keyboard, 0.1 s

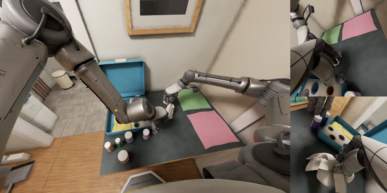R 172 532 458, 0 100 0, -98 0 -17, 0, tips 16 38 135, 26 54 135, 7 54 136, -11 51 132. L 79 498 268, 0 100 0, -79 0 -61, 40, tips 14 -23 134, 25 -78 135, 7 -79 135, -12 -80 131. Base. Head -12 46. Camera 660, 0 72 69, 100 0 0

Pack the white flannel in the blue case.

R> d3 f8 s1 L> a1 w6 e2 x1
